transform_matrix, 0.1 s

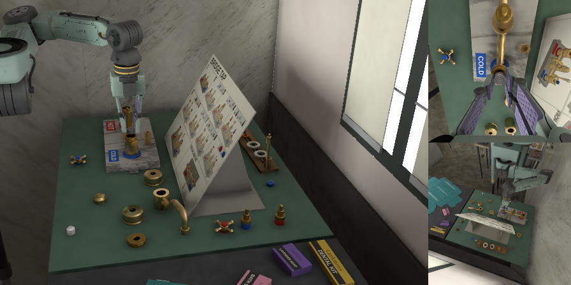R 508 106 875, 0 0 -100, 100 3 0, 20. Base. Camera 427 -1116 1456, 22 86 -46, 97 -24 2
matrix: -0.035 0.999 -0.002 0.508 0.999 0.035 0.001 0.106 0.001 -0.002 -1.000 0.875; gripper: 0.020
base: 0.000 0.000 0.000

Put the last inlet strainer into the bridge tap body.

matrix: -0.036 0.999 0.000 0.508 0.999 0.036 0.000 0.107 0.000 0.000 -1.000 0.873; gripper: 0.014
